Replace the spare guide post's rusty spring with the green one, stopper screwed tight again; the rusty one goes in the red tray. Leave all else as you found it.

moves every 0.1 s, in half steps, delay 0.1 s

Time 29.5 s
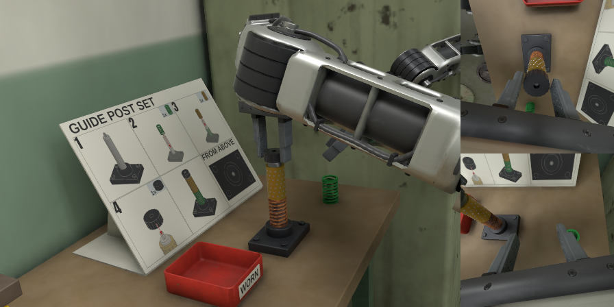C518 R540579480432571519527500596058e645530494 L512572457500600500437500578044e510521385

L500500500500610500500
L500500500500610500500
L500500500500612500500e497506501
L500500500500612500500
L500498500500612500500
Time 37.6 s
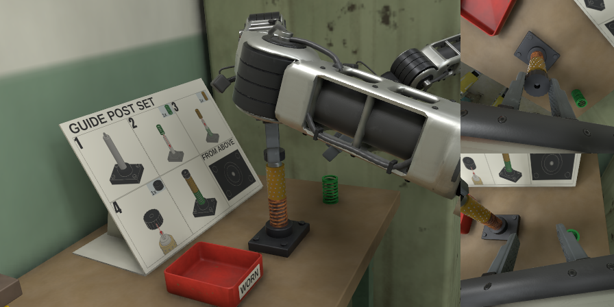C518 R540579480432571519527500596058e645530494 L512571457500600500501500600036e510522385

L500498500500388500500e504490500
L499498502500388500500
L499498502500388500500e506488500
L499498502500388500500
L499498502500388500500e506486500
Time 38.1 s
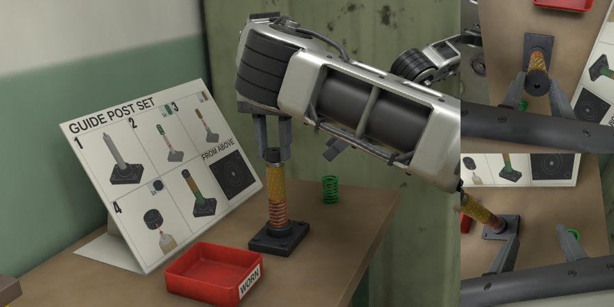C518 R540579480432571519527500596058e645531494 L513571457500600500409500542036e511519385

L497498501500388500500
L497498501500388500500
L497498501500388500500e507486499
L497498501500388500500
L497498501500388500500
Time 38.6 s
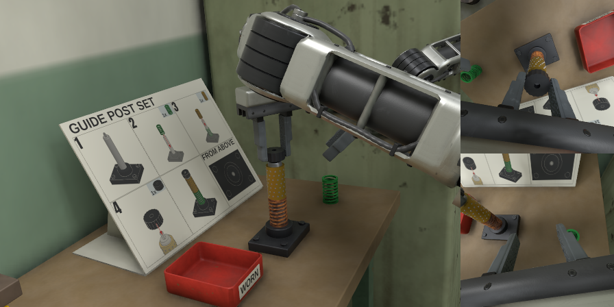C518 R540579480432571519527500596058e645531494 L513571457500600500413500451036e512517385

L497498501500388500500e509484499
L497498501500388500500
L497498501500388500500
L500498500500388500500e511484500
L500498500499388502500
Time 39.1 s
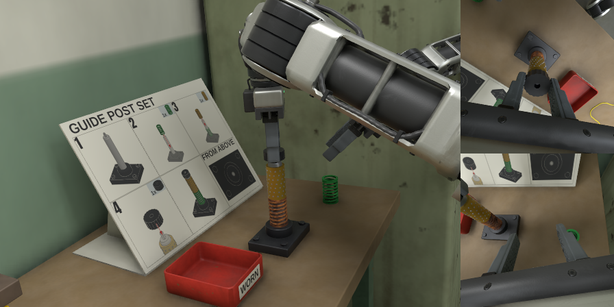C518 R540579480432571519527500596058e645530494 L513571457501600500498500400036e514514385

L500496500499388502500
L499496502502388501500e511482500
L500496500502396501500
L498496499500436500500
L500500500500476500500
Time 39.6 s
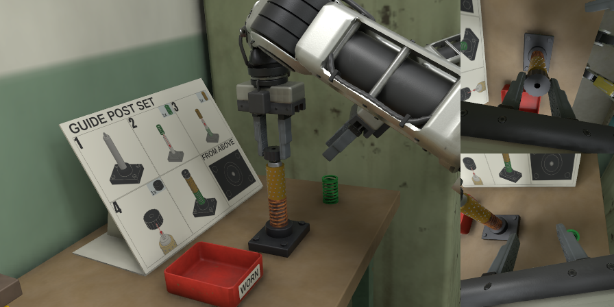C518 R540579480432571519527500596058e645530494 L512570457500600500588500452036e517509385

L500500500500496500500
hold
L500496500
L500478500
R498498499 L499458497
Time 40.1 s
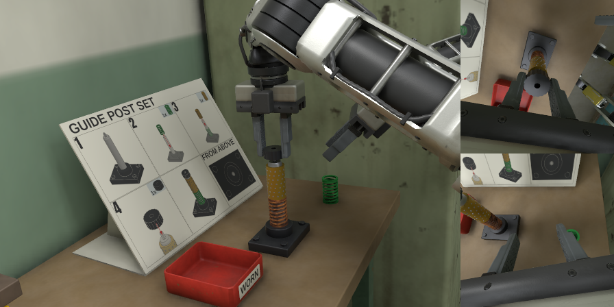C518 R540579480432571519527500596058e645530494 L512570457500600500590500456036e517509385

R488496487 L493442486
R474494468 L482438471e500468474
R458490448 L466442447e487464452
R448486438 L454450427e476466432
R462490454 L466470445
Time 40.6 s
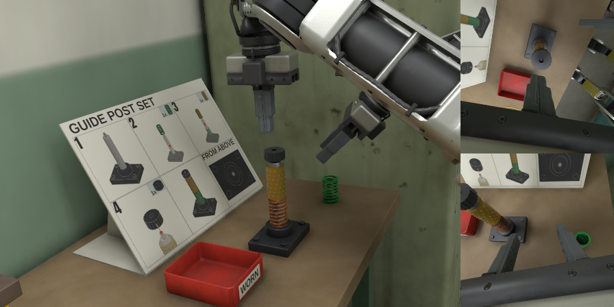C518 R535578474432571519527500596058e637529494 L508556451500600500590500456000e517502379

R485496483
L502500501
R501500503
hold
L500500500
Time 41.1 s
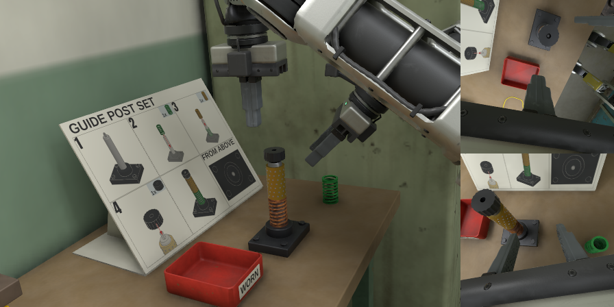C518 R530576468432571519528500596058e630527493 L504552444500600500590500456000e514500372

hold
L500500500500500500540
L498500499500500500540
L500500500500500500540
L500500500500500500522
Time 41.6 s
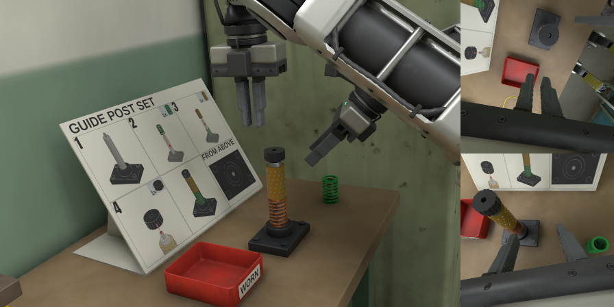C518 R530576468432571519527500596058e630527493 L504552444500600500590500456027e514500372

hold
hold
L503502503500502500500
L509512515500508500500
L518524529500516500500
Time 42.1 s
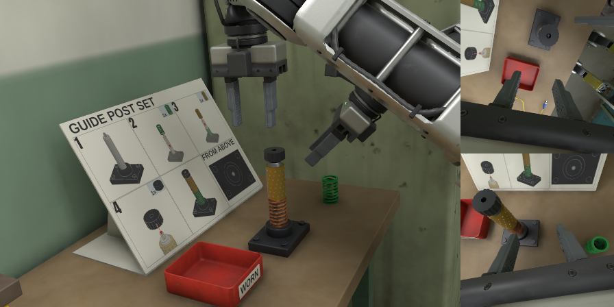C518 R530576468432571519527500596058e630527493 L504552444500600500589500454049e514500373

L529538546500524500500
L534548555500530500500
L530556547500526500500
L521556532500518500500
L510550517e502518516
